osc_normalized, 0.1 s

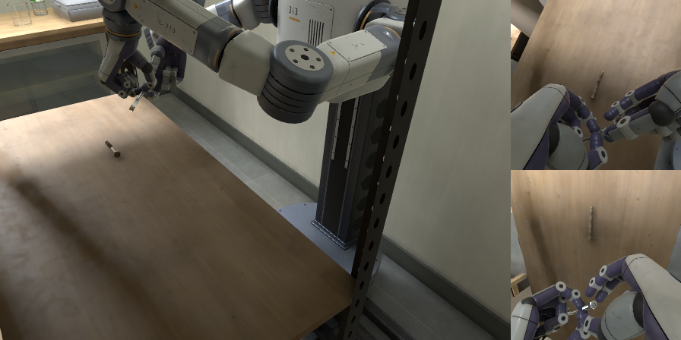R 512 -54 965, 66 74 -14, 13 -29 -95, 22, tips 15 28 124, 25 64 125, 6 66 126, -10 41 58, -22 40 53. L 532 -30 951, -44 14 -89, -66 61 43, 0, tips 18 -39 106, 19 -52 108, 6 -45 63, -10 -42 56, -22 -42 51. Camera 787 706 1279, -48 -67 -56, -81 58 1

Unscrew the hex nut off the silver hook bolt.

[0.002, -0.002, 0.001, 0.189, 0.202, -0.043, 0.49, 0.000, 0.000, 0.000, -0.008, -0.011, 0.003, 0.000, 0.000, 0.000, 0.001, -0.005, 0.026, 0.007, -0.013, 0.010, 0.008, 0.000, -0.003, -0.068, -0.071, 0.014, 1.00, 0.000, 0.000, 0.000, 0.000, 0.000, 0.000, 0.000, 0.000, 0.000, 0.000, 0.000, 0.000, 0.000, 0.000, 0.000]
